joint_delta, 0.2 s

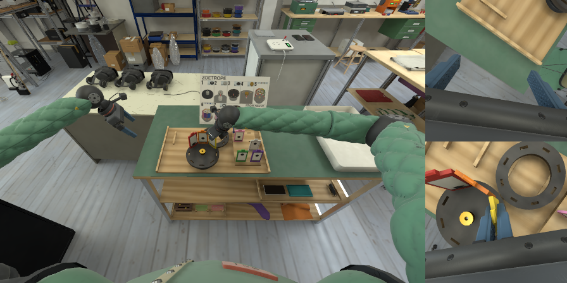R joints 70 37 -90 115 -126 64 38, 706 9 142, 32 32 -89, 70 -71 0, 5. L joints 38 65 -43 109 -94 73 -36, 722 392 194, 16 -41 -90, -93 -37 0, 110. Torso joints 886. Base. Head 0 48. Camera 143 4 743, 66 0 -75, 1 -100 0

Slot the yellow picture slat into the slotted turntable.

R503499498494512490470495 E500500
